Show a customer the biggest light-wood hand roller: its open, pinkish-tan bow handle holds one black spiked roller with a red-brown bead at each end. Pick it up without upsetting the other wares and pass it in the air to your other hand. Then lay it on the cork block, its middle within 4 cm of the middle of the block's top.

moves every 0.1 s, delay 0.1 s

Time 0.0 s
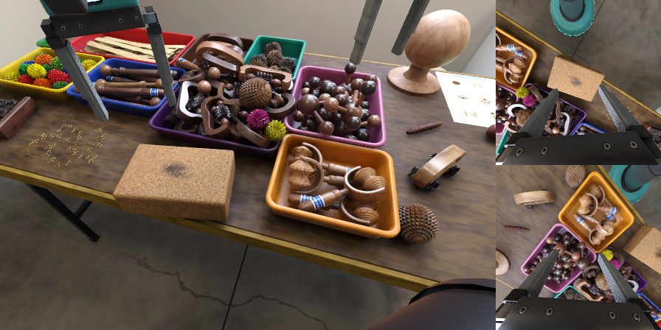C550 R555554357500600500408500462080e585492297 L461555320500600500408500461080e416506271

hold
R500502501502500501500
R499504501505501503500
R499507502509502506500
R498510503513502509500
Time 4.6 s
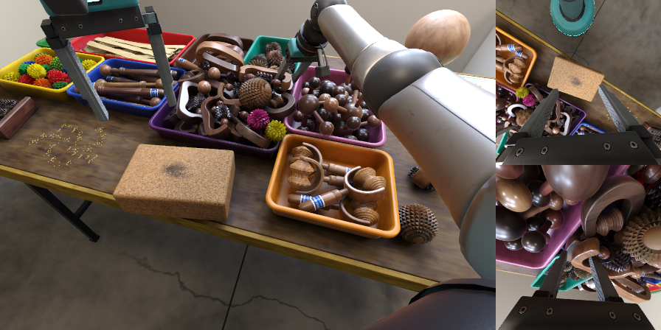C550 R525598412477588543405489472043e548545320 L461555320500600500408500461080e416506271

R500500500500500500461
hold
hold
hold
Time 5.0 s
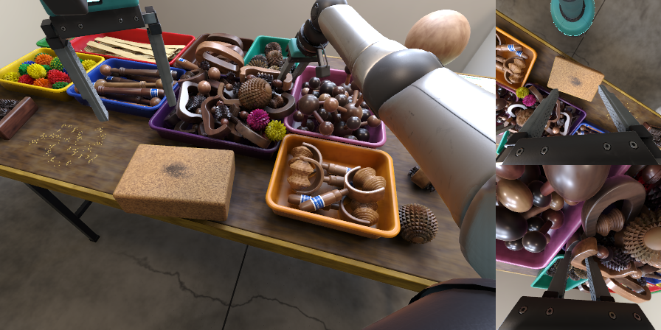C550 R525598412477588543405489472028e548545320 L461555320500600500408500461080e416506271

R500497500 L500500502500501500500
R500492500 L499500503500502500500
R500482500 L499501506500503500500
R498472499500499501500 L498501508500504499500
R493462492500495501500 L498502511500506499500
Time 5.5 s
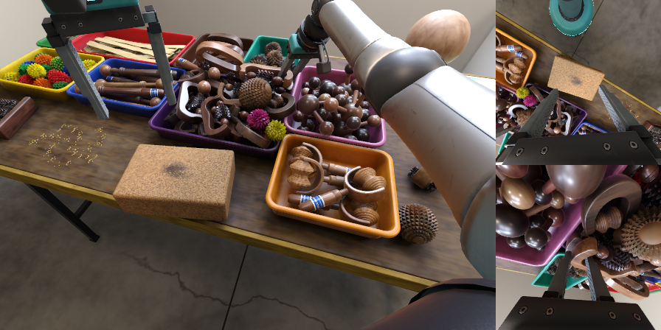C550 R525595412478588543405489472028e550544320 L461555321500600500407500464080e417506272

R486456483501490500500 L497502514500507499500
R478463472501486500500 L497502516500509499500
R471473463500485500500 L497502517500510499460
R467484457500484500500e519511492 L496502518500510499500
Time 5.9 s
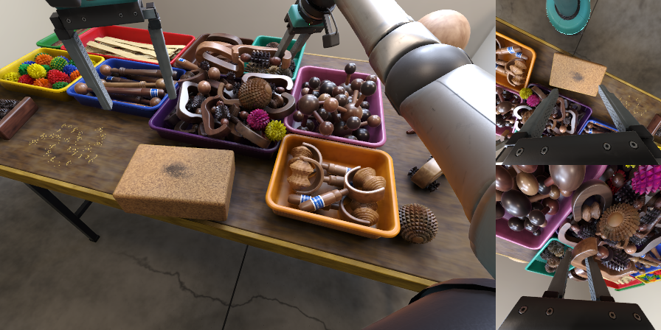C550 R520578405472587541409490460028e556544319 L459556327501600499403501474080e419508274

R465491454500484500500 L497502519500510498500
R465495453500484500500 L497502519500509498500
R464495454500484500500 L496503518500509499500
R464495453500484500500 L496502517500509499500
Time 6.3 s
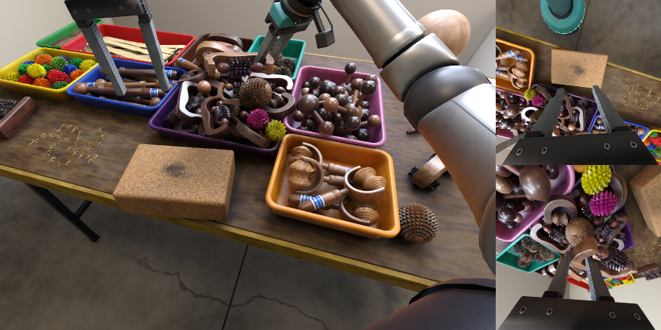C550 R506573386465587534421492440028e563549316 L458557335504600498401504488051e424510278

R464495453500484500500 L497502515500508499500
R466496456500485500500 L498501512501506500500
R469496460500486500500 L498501509501505500500
R477497469500489500500 L499501507500504500500
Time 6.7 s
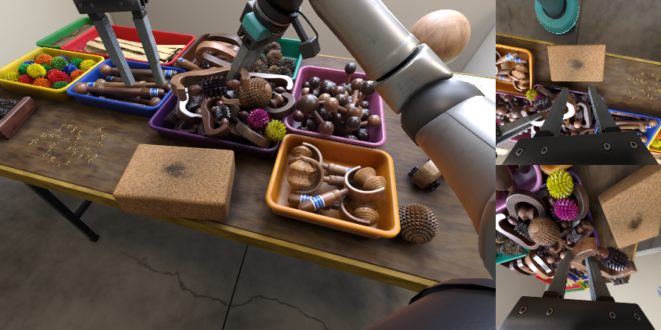C550 R491570366458587527436493423028e562552314 L456557341505600497400505500040e430511281

R484498479500493500500 L499501505500502500500
R493499490 L500500503500501500500
hold
R500500500 L500500500
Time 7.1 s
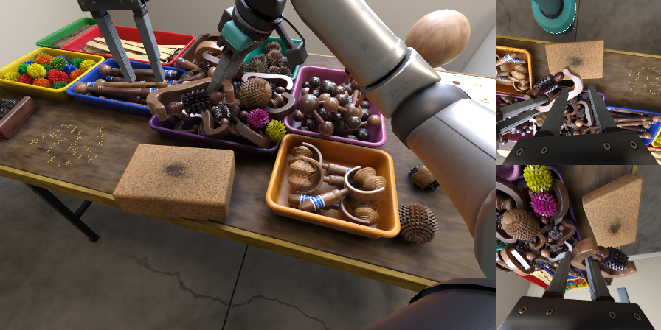C550 R484569356456587522445494416028e560553315 L456558343505600497400505504040e433511282

hold
L500501500
L501505499501499500500
L502512498501497500500
L503519498500496500500
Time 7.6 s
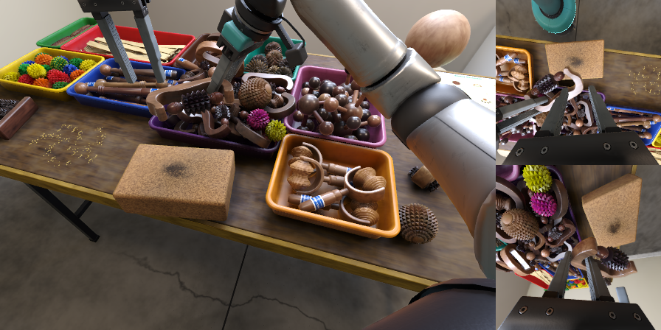C550 R484570356456587522445494416028e560553315 L456559343505600498400505504040e432511282

L504523499500496500500
L503521499e494508498
L500517499e495504498
L500511500e497504498
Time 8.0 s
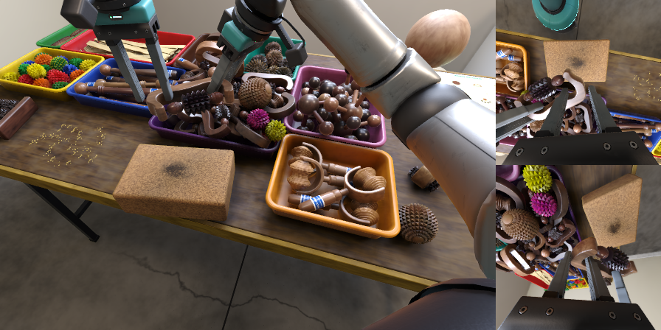C550 R484570356456587522445494416028e560553315 L457567343505600498400505499040e429516281

L501506500
hold
hold
L500500500500500500460
